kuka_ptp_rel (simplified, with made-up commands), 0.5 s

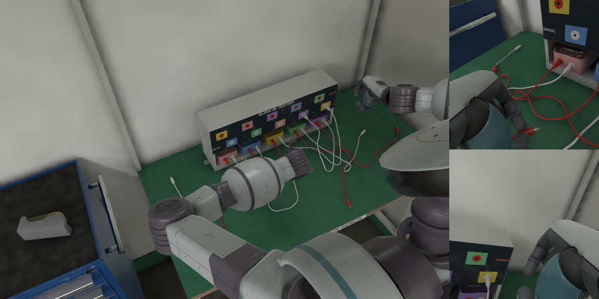R joints 70 79 -79 116 16 -50 101, 684 -455 244, 43 10 -90, 82 -47 34, 7, tips 24 39 133, 26 78 135, 9 55 93. L joints 75 22 -96 102 33 -99 152, 632 -24 63, 23 -21 -95, -47 -88 8, 0, tips 24 -45 133, 27 -68 135, 9 -55 79. Torso joints 554. Base. Camera -124 405 1190, 64 -25 -73, -43 -90 -8

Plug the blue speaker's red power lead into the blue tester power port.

R: PTP_REL {A1 -0.09, A2 -0.07, A3 -0.07, A4 -0.03, A5 -0.06, A6 -0.03, A7 0.04}
R: GRIP(7.3)
L: PTP_REL {A1 2.37, A2 -9.95, A3 9.10, A4 -10.33, A5 8.61, A6 -4.29, A7 3.11}
L: SET_thumb({thumb_x 0.5, thumb_y -6.1, thumb_z -3.0})
L: SET_index({index_x 0.4, index_y 5.2, index_z -3.9})
